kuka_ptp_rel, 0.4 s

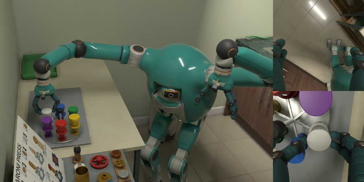R joints 114 78 -76 68 98 -94 61, 608 -412 874, -1 0 -100, 71 -70 0, 45, tips 0 -31 146, 12 31 147, -12 31 147. L joints 155 92 -89 95 -62 115 -50, 446 340 1092, 0 0 -100, 0 -100 0, 126, tips 0 75 145, 12 -74 147, -12 -74 147. Torso joints 337. Base. Camera 1442 591 1692, -75 -45 -49, -54 84 5

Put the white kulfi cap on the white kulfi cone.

R: PTP_REL {A1 0.67, A2 -0.01, A3 0.28, A4 -0.29, A5 -0.05, A6 -0.93, A7 -0.07}
R: GRIP(52.9)
R: SET_thumb({thumb_x 0.0, thumb_y -4.6, thumb_z 0.2})
R: SET_index({index_x 0.0, index_y 3.0, index_z 0.2})
R: SET_middle({middle_x 0.0, middle_y 3.1, middle_z 0.3})
